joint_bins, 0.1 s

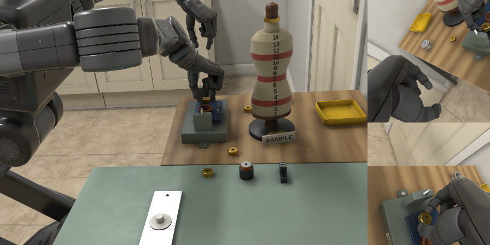R joints 110 23 -109 111 62 -50 59, 473 31 60, 0 -1 -100, 73 68 -1, 7, tips 15 31 124, 15 63 126, 7 44 66, -9 40 58, -21 39 53. L joints 111 73 -94 124 82 -59 24, 457 242 138, 0 0 -100, -86 51 0, 16, tips 15 -25 124, 15 -68 125, 7 -44 74, -10 -40 66, -22 -39 59. Torso joints 182. Base. Camera 560 -923 518, -14 87 -48, 99 10 -10

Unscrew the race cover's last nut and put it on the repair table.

127 130 130 128 132 129 120 0 128 128 128 128 128 128 128 128 128 128 128 128 128 128 128 129 128 128 128 129 127 128 41 128 128 128 128 128 128 128 128 128 128 128 128 128 128 128 127 128 128 128
